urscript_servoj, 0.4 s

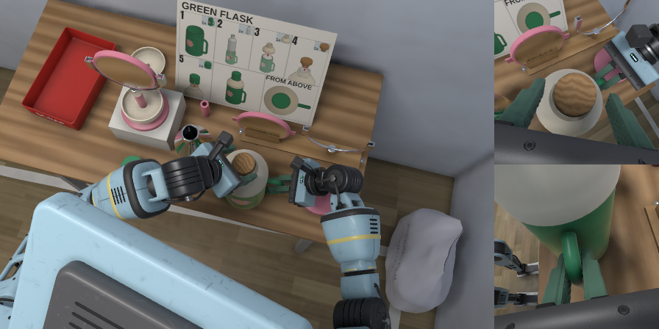R joints 50 22 -36 67 -98 79 -77, 515 -116 853, -6 72 -69, 100 8 -1, 14. L joints 60 13 -53 106 -146 84 24, 502 -30 1014, 49 -40 -77, -64 -77 -1, 72. Torso joints 502. Base. Camera 205 -124 2024, 28 7 -96, 25 -97 0
servoj([0.8705, 0.3821, -0.6285, 1.1723, -1.7065, 1.3813, -1.3476]) # right
rq_move(223) # right
servoj([1.0413, 0.2220, -0.9213, 1.8420, -2.5520, 1.4689, 0.4228]) # left
rq_move(88) # left
set_torso([0.502])
set_base([0.000, 0.000, 0.0000])

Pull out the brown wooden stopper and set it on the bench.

servoj([0.8705, 0.3817, -0.6279, 1.1707, -1.7053, 1.3815, -1.3487]) # right
rq_move(254) # right
servoj([1.0347, 0.2077, -0.9341, 1.7952, -2.5681, 1.4291, 0.4099]) # left
